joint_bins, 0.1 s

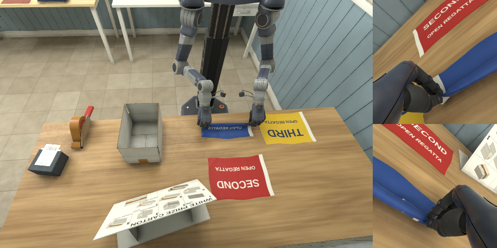R joints 32 19 -54 92 1 -69 25, 521 -131 843, 0 0 -100, 100 1 0, 0, tips 16 40 125, 21 53 126, 2 48 124, -13 47 121, -28 49 109. L joints 43 25 -69 93 5 -69 30, 521 143 843, 0 0 -100, -100 0 0, 0, tips 15 -40 125, 22 -52 126, 6 -49 125, -13 -47 121, -27 -49 109. Torso joints 629. Base. Camera 1090 -307 1745, -54 6 -84, 5 100 3

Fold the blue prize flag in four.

135 116 126 134 121 131 122 0 128 128 128 128 128 128 128 128 128 128 128 128 128 128 128 140 116 121 134 121 129 122 0 128 128 128 128 128 128 128 128 128 128 128 128 128 128 128 127 128 128 128
